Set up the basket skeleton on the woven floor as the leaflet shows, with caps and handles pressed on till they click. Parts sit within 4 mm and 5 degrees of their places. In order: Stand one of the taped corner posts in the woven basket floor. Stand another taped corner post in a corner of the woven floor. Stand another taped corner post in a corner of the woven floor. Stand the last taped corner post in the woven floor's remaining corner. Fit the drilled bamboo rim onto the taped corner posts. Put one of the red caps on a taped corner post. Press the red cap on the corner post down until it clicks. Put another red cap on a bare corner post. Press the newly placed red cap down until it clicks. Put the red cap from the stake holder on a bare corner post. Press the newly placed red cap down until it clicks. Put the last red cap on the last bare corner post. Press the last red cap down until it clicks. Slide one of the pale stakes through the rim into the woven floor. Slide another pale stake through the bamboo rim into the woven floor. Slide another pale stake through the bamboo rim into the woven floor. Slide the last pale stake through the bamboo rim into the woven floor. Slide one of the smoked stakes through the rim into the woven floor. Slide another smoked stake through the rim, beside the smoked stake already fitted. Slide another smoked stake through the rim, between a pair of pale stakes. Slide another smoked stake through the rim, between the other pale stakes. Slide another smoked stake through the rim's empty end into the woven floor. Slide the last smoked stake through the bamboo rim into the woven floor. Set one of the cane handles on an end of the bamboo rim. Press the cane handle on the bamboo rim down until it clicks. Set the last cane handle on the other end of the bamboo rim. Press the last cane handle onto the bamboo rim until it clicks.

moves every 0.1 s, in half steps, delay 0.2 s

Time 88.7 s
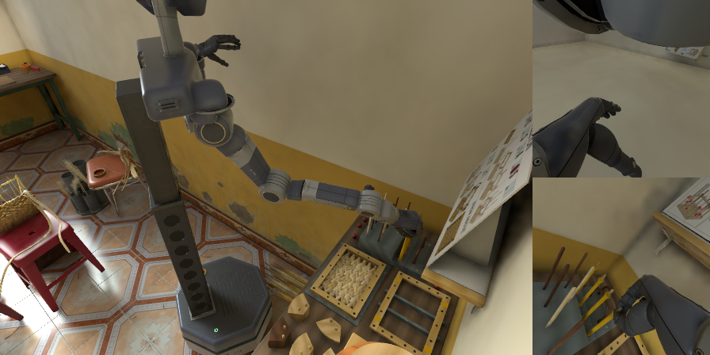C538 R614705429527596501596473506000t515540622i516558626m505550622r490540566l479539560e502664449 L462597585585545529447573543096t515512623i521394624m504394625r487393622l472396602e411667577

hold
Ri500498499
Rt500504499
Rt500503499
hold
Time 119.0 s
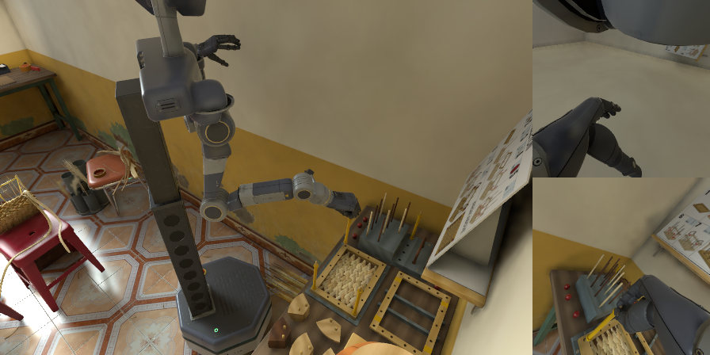C538 R566699447530595505595469504000t517545621i516561627m505551622r490540566l479539560e451675442 L462597585585545529447573543096t515512623i521394624m504394625r487393622l472396602e411667577

hold
hold
hold
R497498499
hold
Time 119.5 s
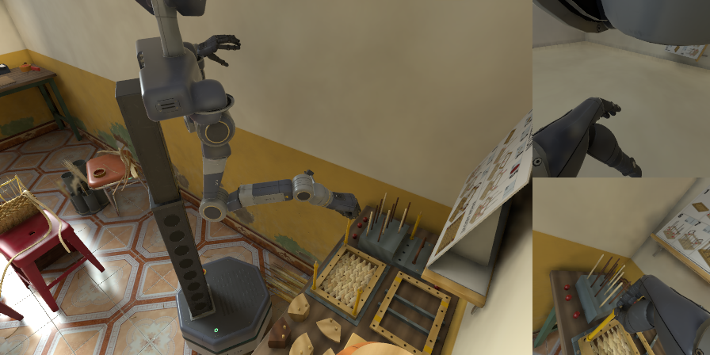C538 R567699447531595506595469504000t517545621i516561627m505551622r490540566l479539560e451676442 L462597585585545529447573543096t515512623i521394624m504394625r487393622l472396602e411667577

hold
hold
R497498499501500497500
R497498499500500496500
R497498499
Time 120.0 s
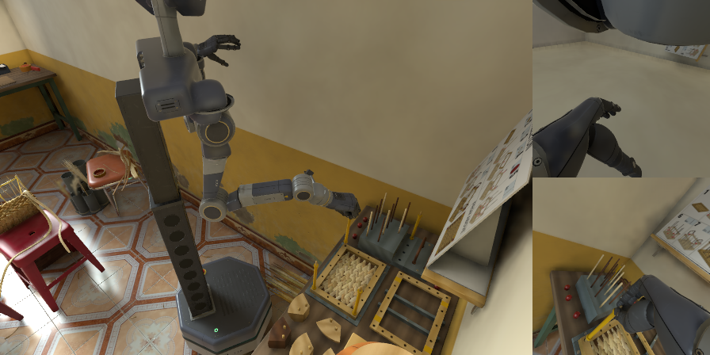C538 R566699447531595506595469504000t517545621i516561627m505551622r490540566l479539560e450675442 L462597585585545529447573543096t515512623i521394624m504394625r487393622l472396602e411667577

hold
hold
hold
hold
hold
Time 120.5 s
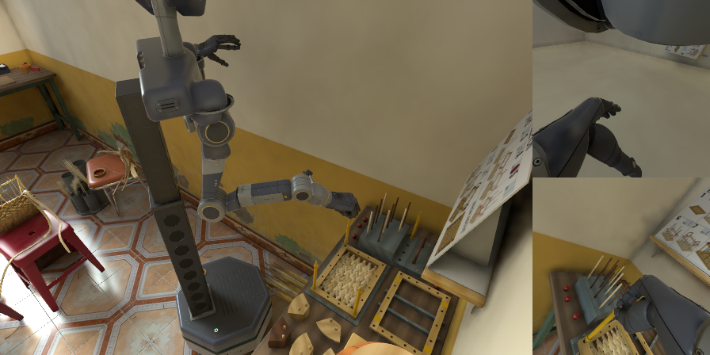C538 R566698448532594506594467504000t517545621i516561627m505551622r490540566l479539560e449675442 L462597585585545529447573543096t515512623i521394624m504394625r487393622l472396602e411667577

hold
hold
hold
R497504499
R497510499
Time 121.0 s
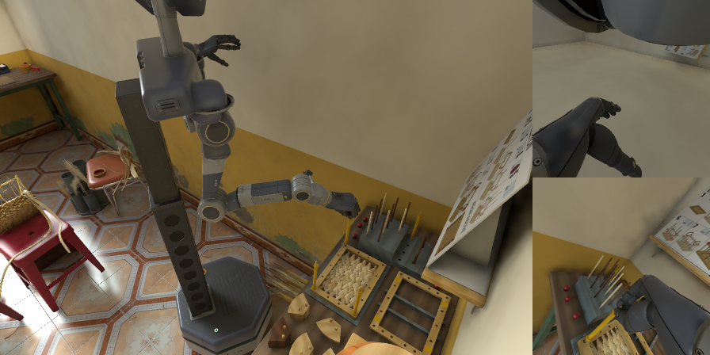C538 R566699448532594506594467504000t517545621i516561627m505551622r490540566l479539560e449675442 L462597585585545529447573543096t515512623i521394624m504394625r487393622l472396602e411667577

R497512499
R499514498
R499520498
R498524497503500501500
R499514498
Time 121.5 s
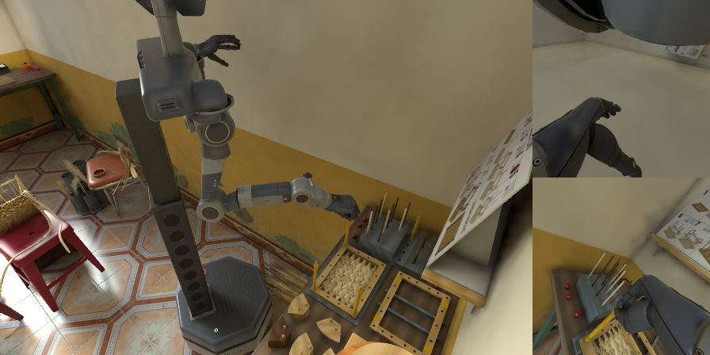C538 R566703448532595506595468504000t517545621i516561627m505551622r490540566l479539560e449675442 L462597585585545529447573543096t515512623i521394624m504394625r487393622l472396602e411667577

hold
R499498498
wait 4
Rt500495501i500501500m500498499
Rt501494501i500501500m500498498
Rt501494501i499500500m500497498
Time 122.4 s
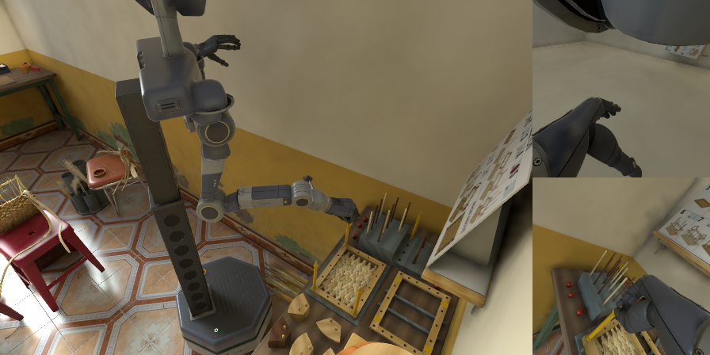C538 R566705447532595507595468504000t517544621i516561627m505551622r490540566l479539560e448675442 L462597585585545529447573543096t515512623i521394624m504394625r487393622l472396602e411667577

Rt500494501i499500500m500499499
Rt498492501i500500501m500500501
Rt497492501i501500500m500501501
Rt497491501
Ri500500499
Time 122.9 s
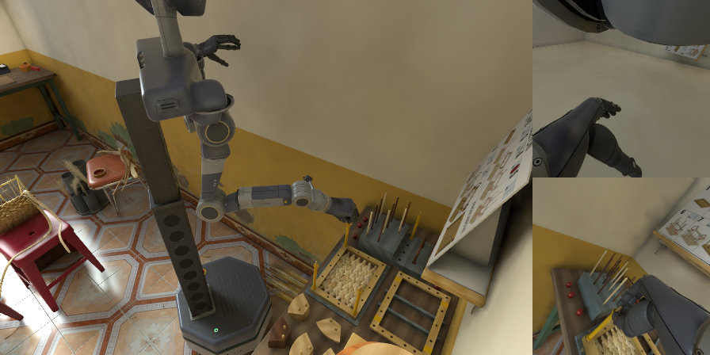C538 R566704448532594507595468504008t515532623i516561627m504549622r490540566l479539560e448675442 L462597585585545529447573543096t515512623i521394624m504394625r487393622l472396602e411667577

hold
hold
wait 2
R502482496t501506500i500497499m501489474
R504462495m502494452
R502450496
